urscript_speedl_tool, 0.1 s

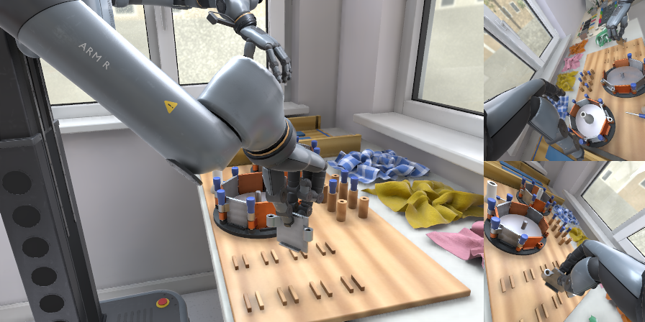R 64 247 444, 5 100 2, 68 -4 73, 0, tips 17 40 122, 24 53 124, 6 52 123, -13 42 57. L 51 93 923, 1 100 0, -81 1 59, 96, tips 17 13 122, 29 -106 123, 6 -107 125, -18 -107 121. Base. Camera 368, -1 34 94, 100 4 0

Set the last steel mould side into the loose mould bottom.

speedl(in_tool([0.028, 0.059, -0.042, 0.03, 0.02, -0.75]), a=5) # right
rq_move(255) # right
set_thumb([0.000, 0.000, 0.000]) # right
set_index([0.000, 0.000, 0.000]) # right
set_middle([0.000, 0.000, 0.000]) # right
set_ring([0.000, 0.000, 0.000]) # right
speedl(in_tool([0.000, 0.000, 0.000, 0.00, 0.00, 0.00]), a=5) # left
rq_move(0) # left
set_thumb([0.000, 0.000, 0.000]) # left
set_index([0.000, 0.000, 0.000]) # left
set_middle([0.000, 0.000, 0.000]) # left
set_ring([0.000, 0.000, 0.000]) # left
set_base([0.000, 0.000, 0.00])
